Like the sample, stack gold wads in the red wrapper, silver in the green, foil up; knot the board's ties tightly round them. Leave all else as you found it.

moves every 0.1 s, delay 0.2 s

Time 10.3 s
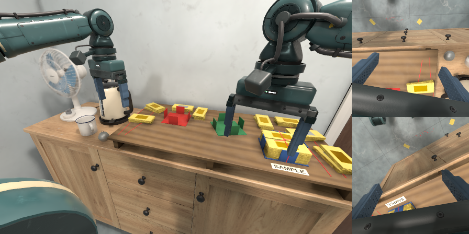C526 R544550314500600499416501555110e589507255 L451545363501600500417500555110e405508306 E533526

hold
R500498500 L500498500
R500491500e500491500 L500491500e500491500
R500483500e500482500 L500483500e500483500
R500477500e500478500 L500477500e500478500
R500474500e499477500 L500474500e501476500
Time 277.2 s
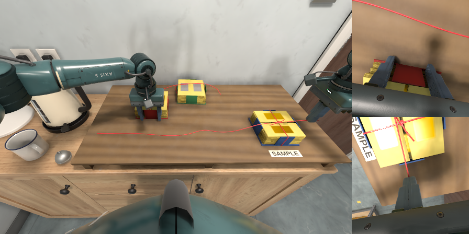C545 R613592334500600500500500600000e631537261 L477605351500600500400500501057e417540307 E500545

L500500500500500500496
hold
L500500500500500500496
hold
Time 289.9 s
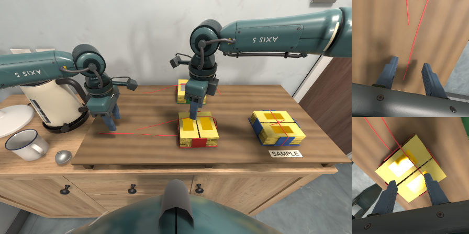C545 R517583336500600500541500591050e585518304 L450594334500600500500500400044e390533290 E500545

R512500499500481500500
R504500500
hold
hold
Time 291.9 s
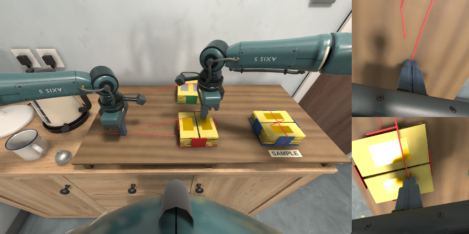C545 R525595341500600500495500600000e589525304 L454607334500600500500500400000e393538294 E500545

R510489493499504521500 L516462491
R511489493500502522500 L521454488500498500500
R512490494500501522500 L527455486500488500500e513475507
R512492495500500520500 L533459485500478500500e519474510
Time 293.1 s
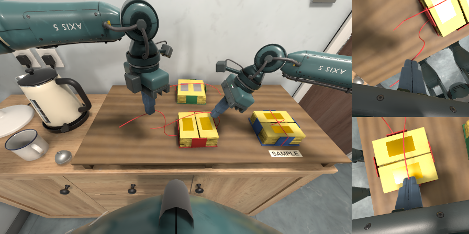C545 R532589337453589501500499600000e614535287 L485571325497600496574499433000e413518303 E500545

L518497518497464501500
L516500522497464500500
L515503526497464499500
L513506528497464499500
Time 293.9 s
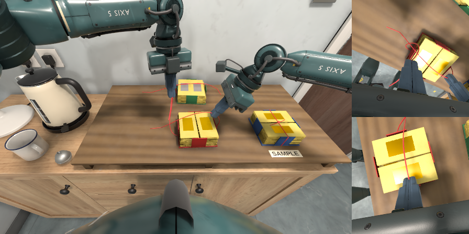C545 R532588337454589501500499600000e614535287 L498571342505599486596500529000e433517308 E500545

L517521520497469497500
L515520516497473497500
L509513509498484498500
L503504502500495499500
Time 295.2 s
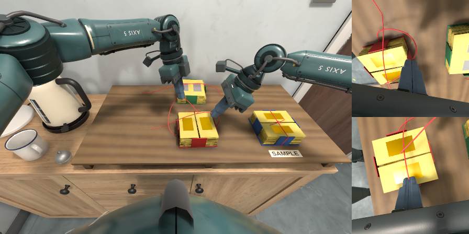C545 R532588337454589501500499600000e614535288 L507583355525596487541502591000e439526311 E500545

L501525496499497499500
L508518490499512500500
L514507484500523500500
L515501480500523500500
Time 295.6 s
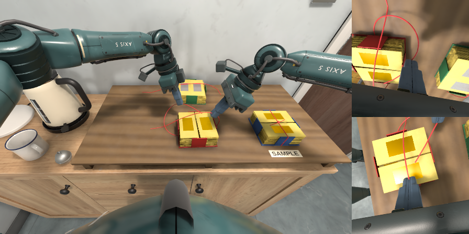C545 R532588337454589501500499600000e614535288 L506591355532594489516506599000e434528311 E500545

L514501479500519500500
L512501479500515500500
L510501481500511500500
L505500488500506500500
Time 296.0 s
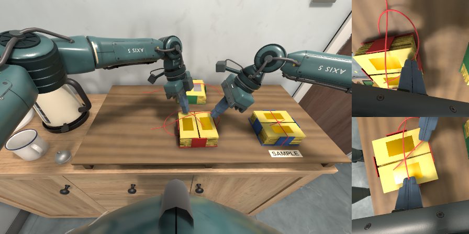C545 R532589337454589501500499600000e614535288 L511593348528594481542506590000e439531311 E500545

hold
hold
hold
R495505501500500495500
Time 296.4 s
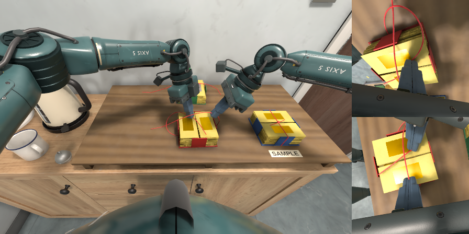C545 R532588337454589501500499600000e614535288 L515593341525594477555506584000e440530311 E500545

R489510503499500489500
R487511504499500486500
R489510504500500487500
R494505503500500492500
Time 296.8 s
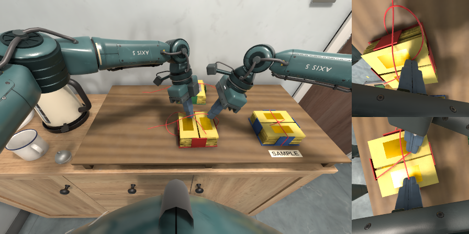C545 R529591338463593500500500600000e610534291 L515593341525594477554506584000e440530311 E500545

R497502501500500497524
R499501500
hold
hold
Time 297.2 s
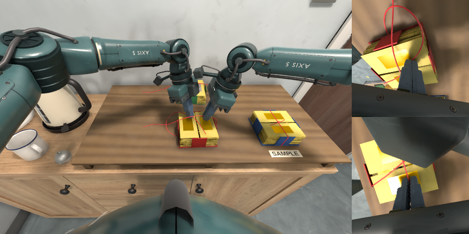C545 R526593339473596500500500600008e603531297 L515593341525594477554506584000e440530311 E500545

hold
hold
R501498500
R504488500500499501500
R507476500500498502516
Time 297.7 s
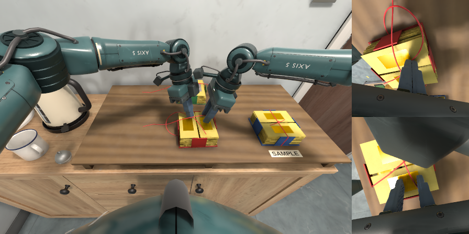C545 R526593338473596500500500600024e603531297 L515593341525594477554506584000e440530311 E500545

R510469497500496502500
R510468494501492500500e507484491
R508479489504483494500e499484497
R505491485507475488500
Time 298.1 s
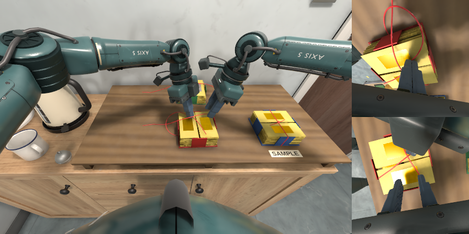C545 R529585338470596499497500600033e606529294 L515593341525594477554506584000e440530311 E500545

R503499483508471485500
R502500482508470485500
R502501483508470485500
R501501485508470485500
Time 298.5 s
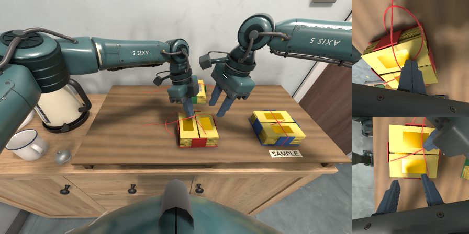C545 R532579333482598500469495595040e605523294 L515593341525594477554506584000e440530311 E500545

R500502488508470486500
R498503490509470488500e491490503
R497504493509469493500e498494499
R495505495508467497500
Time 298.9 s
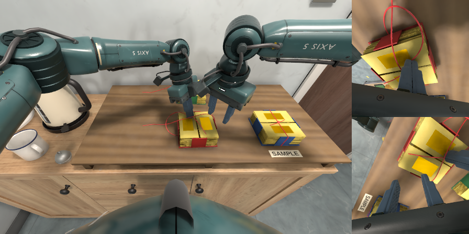C545 R532579326503600508429496570040e601519296 L515593341525594477554506584000e440530311 E500545

R494506497508467499500
R492507498508467499500
R491507499508467499500
R491508500508467500500
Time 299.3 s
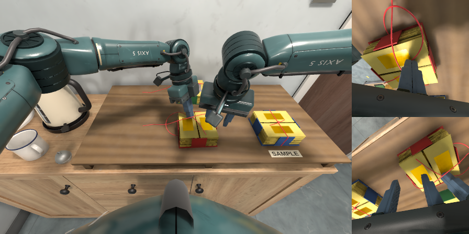C545 R530582323503597526403497522040e602519295 L515593341525594477554506584000e440531311 E500545

R492508500508469500500e511507493
R493507499507473499500
R495503499505483499500
hold
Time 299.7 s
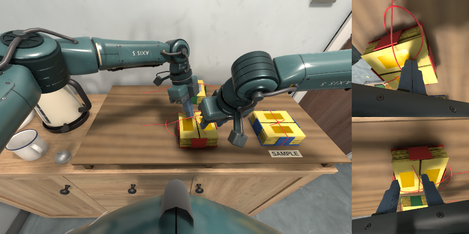C545 R527585323490593535402497478040e607523292 L515593341525594477554506584000e440530311 E500545

hold
R497508503499501501478
R495515505
R496518504
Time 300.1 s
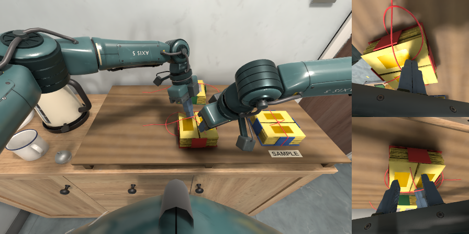C545 R525586323483591537409500458040e608524291 L515593341525594477554506584000e440530311 E500545

R498516503
R497511505
R496506508
R497503507
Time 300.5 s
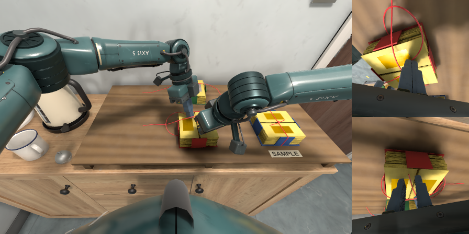C545 R523593324483591537409499459018e606528294 L515593341525594477554506584000e440530311 E500545

hold
R500500501
R500500500500500500482
hold
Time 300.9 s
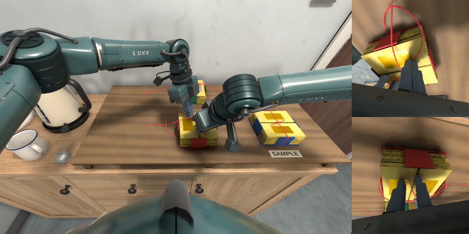C545 R522595327483591537409499459018e605529295 L515593341525594477554506584000e440530311 E500545

hold
hold
hold
hold
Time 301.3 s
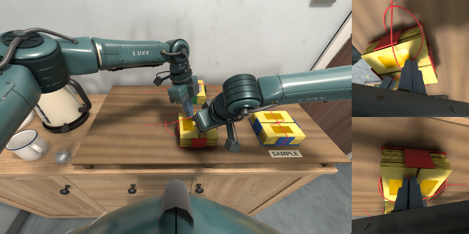C545 R522595327483591537409499459001e605529295 L515593341525594477554506584000e440530311 E500545

L500500500500500500520
hold
hold
hold
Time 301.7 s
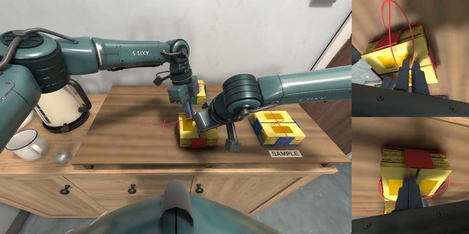C545 R522595327483591537409499459000e605529295 L515593341525594477554506584011e440531311 E500545

L500492500
L500479500
L497472500501504500530
L492474500503511501500
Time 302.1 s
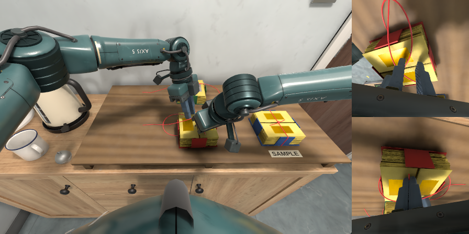C545 R522595327483591537409499459000e605529295 L515591341525594477554506584020e440530311 E500545

L487482499505520501500
L484490499508529502500
L482496499509534502500
L481498499510535502500
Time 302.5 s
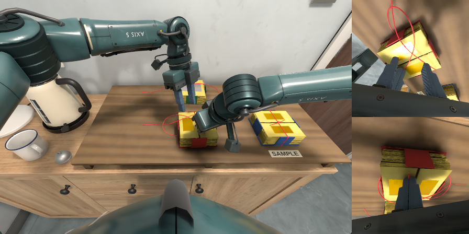C545 R522595327483591537409499459000e605529295 L510581341519596478572502570048e439524310 E500545

L480499500510535502500
L481499500509535502500
L482501500509535502500
L482502501510536502500
